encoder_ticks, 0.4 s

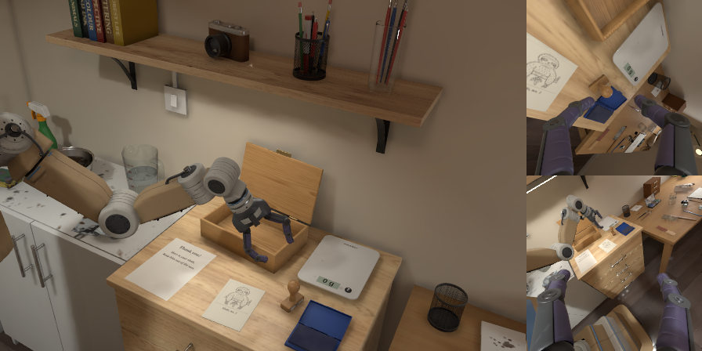R joints 92 33 -48 139 -74 -6 -114, 336 -22 372, 35 76 -54, 74 -58 -35, 126, tips 0 -74 146, 0 74 147. L joints 41 21 23 78 -23 -90 -140, 549 556 155, 47 27 -84, 53 67 52, 59, tips 0 38 146, 0 -38 146. Torso joints 527. Camera 935 -263 889, -40 76 -51, 88 48 3
3089,2429,1497,3625,1205,1981,755,126,0,-74,146,0,74,147,2520,2285,2310,2939,1787,1024,460,59,0,38,146,0,-38,146,527

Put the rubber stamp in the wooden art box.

3090,2429,1497,3626,1204,1982,757,126,0,-74,146,0,74,147,2582,2294,2244,2748,1845,1114,408,60,0,38,146,0,-38,146,527
